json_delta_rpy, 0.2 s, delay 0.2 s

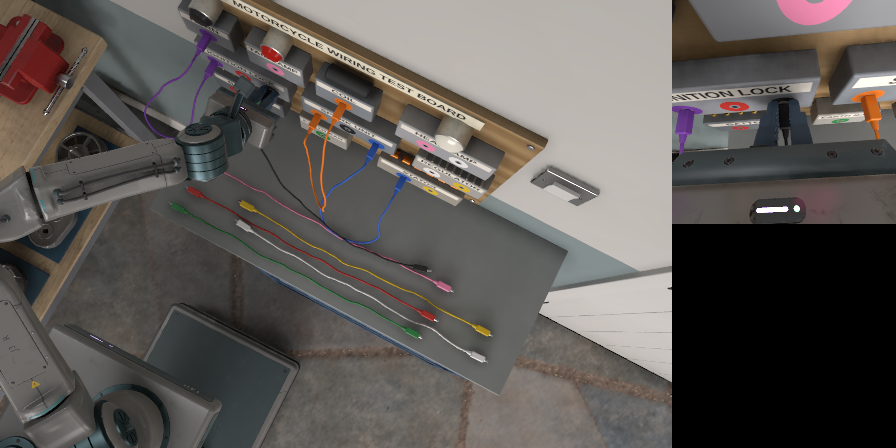R 702 30 237, 73 -2 -68, -2 -100 1, 11. Base. Camera 397 -256 1335, 14 7 -99, 45 -89 0

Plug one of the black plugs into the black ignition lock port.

{"arm": {"position": {"x": 0.0, "y": -0.1, "z": 0.0}, "rotation": {"roll": 0.0, "pitch": 0.0, "yaw": 0.5}, "grip": 0.24}, "base": {"forward": -0.2, "left": 0.0, "turn_left": 0.0}}
